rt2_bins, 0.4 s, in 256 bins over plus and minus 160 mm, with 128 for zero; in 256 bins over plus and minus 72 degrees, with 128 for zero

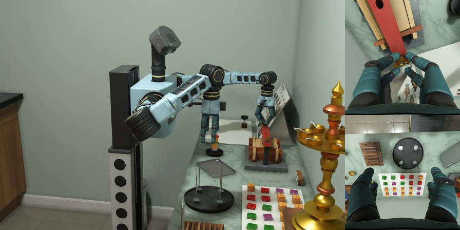R 319 -328 294, 0 0 -100, 0 100 0, 112, tips 19 -66 131, 19 66 131, -19 66 131, -19 -66 131. L 543 274 169, 0 0 -100, -94 33 0, 9, tips 19 13 131, 19 -12 131, -19 -13 131, -19 12 131. Base. Camera 441 -1689 776, -18 94 -29, 98 19 0

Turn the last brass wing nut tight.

0 128 128 128 128 128 128 0 128 128 128 128 128 128 128 128 128 128 128 128 128 128 134 128 128 149 234 128 128 128 128 128 128 128 128 128 128 128 128 128 128 128
